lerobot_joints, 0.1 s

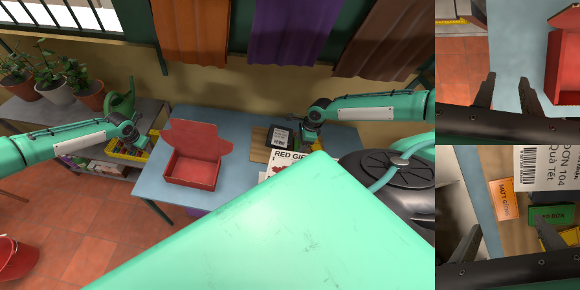R joints 66 97 -103 108 80 -55 -35, 337 -597 146, -2 0 -100, 76 -65 -1, 78. L joints 84 15 -114 75 86 -54 11, 664 28 143, 13 -12 -99, -79 -61 -3, 35. Torso joints 809. Base. Head -30 54. Camera 119 -40 790, 51 -29 -81, -50 -87 0
{"right_j1.pos": 65.6, "right_j2.pos": 96.8, "right_j3.pos": -102.8, "right_j4.pos": 108.2, "right_j5.pos": 80.3, "right_j6.pos": -54.7, "right_j7.pos": -35.0, "right_grip.pos": 71, "left_j1.pos": 83.5, "left_j2.pos": 14.9, "left_j3.pos": -114.4, "left_j4.pos": 75.2, "left_j5.pos": 86.1, "left_j6.pos": -53.8, "left_j7.pos": 11.4, "left_grip.pos": 32, "t1.pos": 808.8, "forward.pos": 0.0, "left.pos": 0.0, "turn_left.pos": 0.0, "pan.pos": -29.9, "tilt.pos": 54.1}

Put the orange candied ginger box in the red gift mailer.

{"right_j1.pos": 63.8, "right_j2.pos": 94.9, "right_j3.pos": -104.3, "right_j4.pos": 106.5, "right_j5.pos": 78.9, "right_j6.pos": -51.1, "right_j7.pos": -33.9, "right_grip.pos": 71, "left_j1.pos": 83.6, "left_j2.pos": 15.0, "left_j3.pos": -114.4, "left_j4.pos": 75.4, "left_j5.pos": 86.1, "left_j6.pos": -53.8, "left_j7.pos": 11.5, "left_grip.pos": 32, "t1.pos": 808.8, "forward.pos": 0.0, "left.pos": -0.1, "turn_left.pos": 0.0, "pan.pos": -29.8, "tilt.pos": 54.1}
